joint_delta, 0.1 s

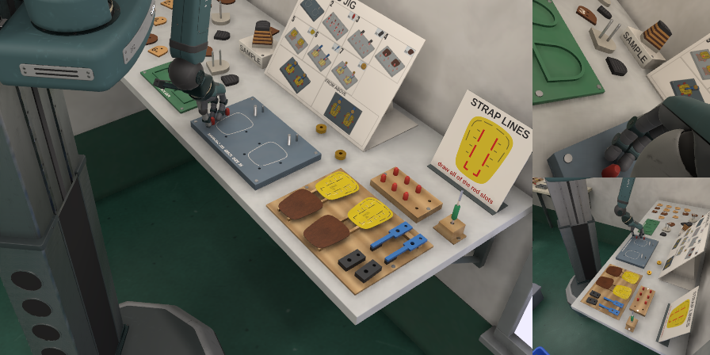R joints -67 88 108 -53 0, 199 372 855, 0 0 -100, 39 92 0, 18, tips 15 31 124, 25 63 125, 7 64 125. Torso joints 954. Base. Camera 444 -887 1823, -6 74 -67, 100 10 2

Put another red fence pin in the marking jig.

R500500500500500504t500497500i499502500m500502500 B500500500
